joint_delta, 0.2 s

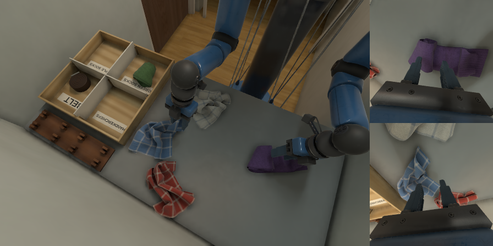R joints 9 -2 124 -1 -108 5, 442 -274 116, 24 -5 -97, 23 97 1, 39. L joints -8 -4 117 19 -105 28, 416 98 76, 8 -33 -94, -22 91 -34, 44. Torso joints 656. Base. Camera 660 -139 731, -33 -17 -93, -36 93 -4

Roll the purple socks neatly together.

R501501498501500499500 L453526480457483507500 B500500500
